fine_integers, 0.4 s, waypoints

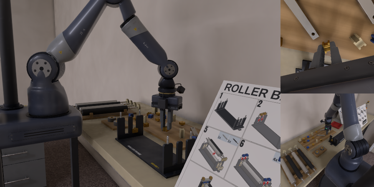R 463 -194 43, 0 0 -100, 49 -87 0, 16. Base. Camera -94 -979 337, 48 86 -17, 87 -49 0
46274,-19445,4278,-30360,-8023,67,1643,0,0,0

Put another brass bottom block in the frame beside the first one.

44372,-18964,11675,-30831,-5977,71,841,2,6,3
